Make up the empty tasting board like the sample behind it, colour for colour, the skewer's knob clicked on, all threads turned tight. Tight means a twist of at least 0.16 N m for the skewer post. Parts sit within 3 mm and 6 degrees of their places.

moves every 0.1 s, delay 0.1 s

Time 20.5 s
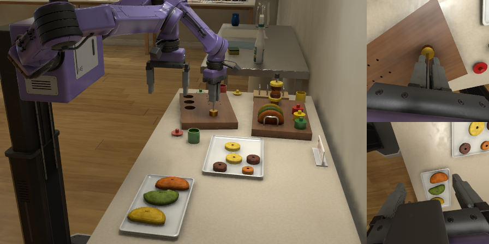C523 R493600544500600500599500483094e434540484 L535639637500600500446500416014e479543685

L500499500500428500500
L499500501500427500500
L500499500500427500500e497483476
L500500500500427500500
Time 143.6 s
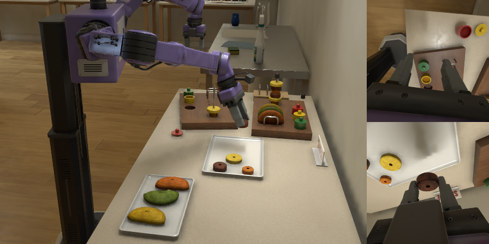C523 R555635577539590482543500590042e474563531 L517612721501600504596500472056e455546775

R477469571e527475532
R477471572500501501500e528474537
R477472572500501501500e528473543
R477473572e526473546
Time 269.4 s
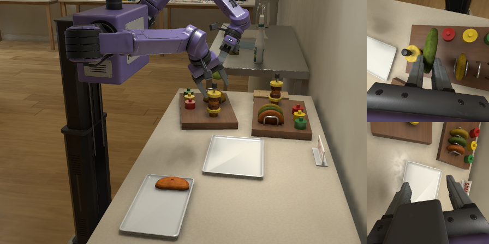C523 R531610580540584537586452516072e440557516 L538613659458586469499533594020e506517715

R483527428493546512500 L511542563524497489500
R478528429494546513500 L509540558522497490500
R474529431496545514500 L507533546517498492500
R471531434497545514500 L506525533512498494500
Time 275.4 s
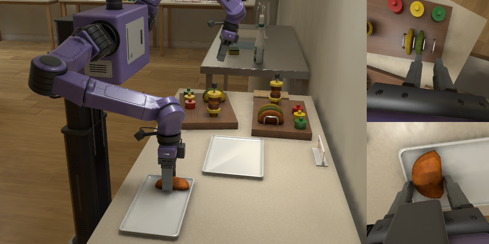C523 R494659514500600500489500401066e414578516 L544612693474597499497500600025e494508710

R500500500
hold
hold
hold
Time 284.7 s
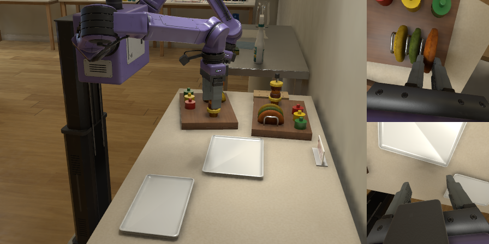C523 R526612554500600500528500404072e449545521 L543632694474597499496500600020e504514706

L499518500
L499521500
L500522499
L500521499
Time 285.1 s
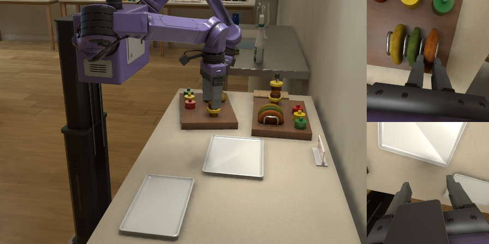C523 R526612554500600500528500404072e449545521 L542638694474597499496500600020e508517705

L500517500
L500513500
L500508500
L500505500
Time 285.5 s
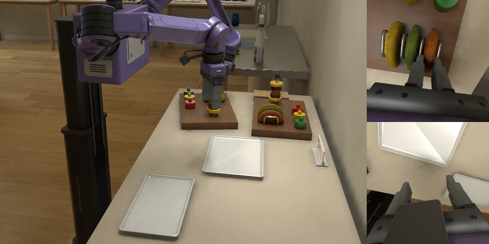C523 R526612554500600500528500404072e449545521 L543644694474597499496500600020e511521704

hold
R500500500
hold
hold
L501500500
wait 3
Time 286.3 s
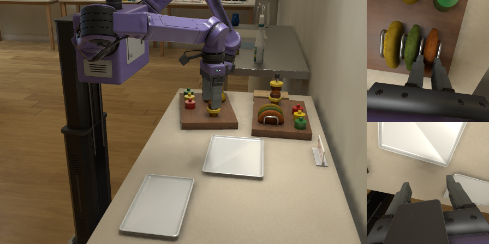C523 R526612554500600500528500404072e449545521 L542645694474597499496500600020e512521704

L500500500500500500510
L500500500500500500506
hold
hold
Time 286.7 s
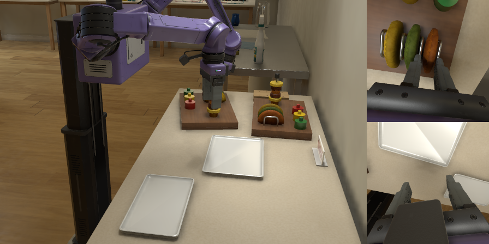C523 R526612554500600500528500404072e449545521 L543645694474597499496500600026e512521704

L500499500
L499495500
L499488500
L499477500
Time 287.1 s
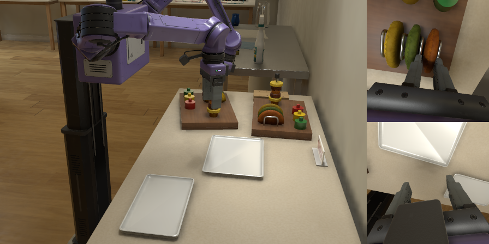C523 R526612554500600500528500404072e449545521 L543644694474597499496500600026e512521704

L500465500
L500452500
L500444500
L500439500
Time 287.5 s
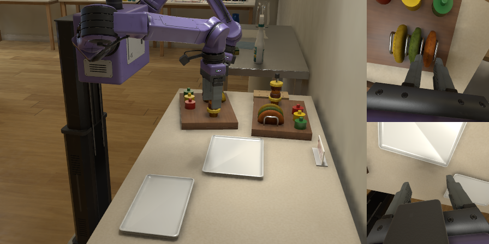C523 R526612554500600500528500404072e449545521 L543632694474597499496500600026e506516705

L499442500
L499452501
L500467501
L500482501
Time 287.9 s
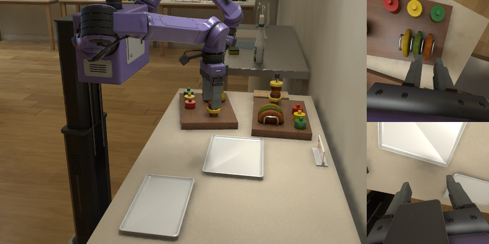C523 R526612554500600500528500404072e449545521 L542615694475597499496500600026e494508707

hold
hold
hold
hold
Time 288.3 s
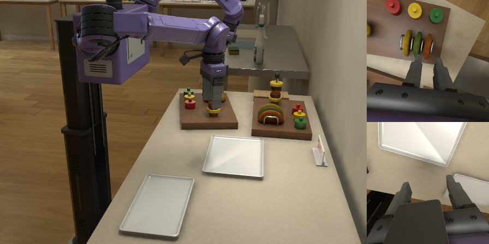C523 R526612554500600500528500404072e449545521 L542612694474597499496500600026e492506707

R493499501 L495497500
R485498503500500500522 L489494502
R471497505 L482490503
R458495507 L476488504500500500540
R448495509 L476488504500500500540
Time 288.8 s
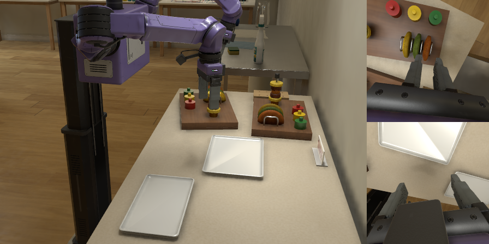C523 R524611554500600500528500404089e446546520 L541611694474597499496500600026e489505708

R446495510 L479490503500500500540
R455496508 L487494502500500500536
R468497506
R482498504
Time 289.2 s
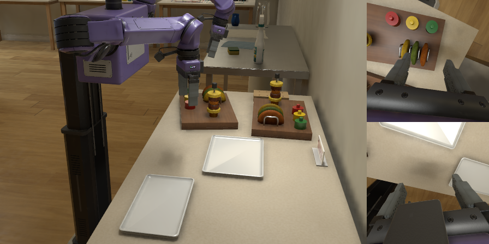C523 R508610557501600500528500404094e433552516 L533607695474597499496500600066e482502709

L500500501
R497500501
hold
hold
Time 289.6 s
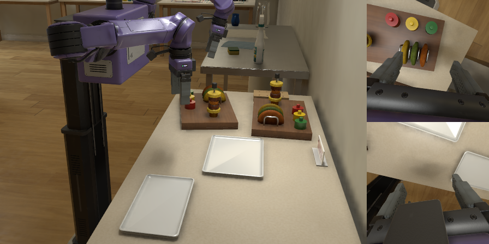C523 R501609558500600500528500404094e429555515 L533607696474597499496500600094e481502709

L500500500
hold
hold
hold
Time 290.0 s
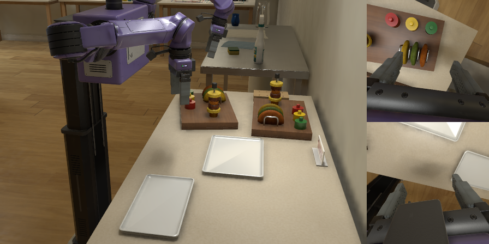C523 R501609558500600500528500404094e429555515 L533606696474597499496500600094e481502709

hold
hold
hold
hold
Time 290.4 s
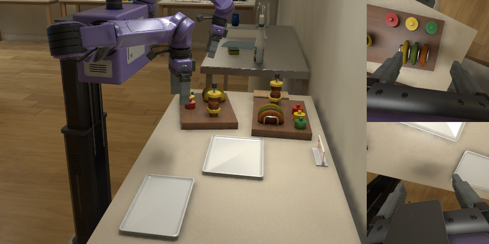C523 R501609558500600500528500404094e429554516 L533606696474597499496500600094e481502709

hold
hold
hold
hold
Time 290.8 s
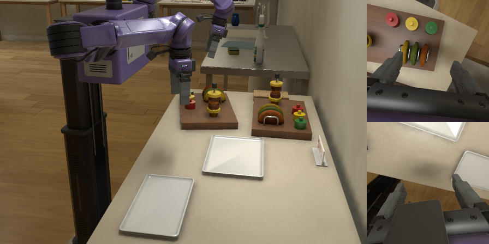C523 R501609558500600500528500404094e429554516 L533607696474597499496500600094e481502709

done
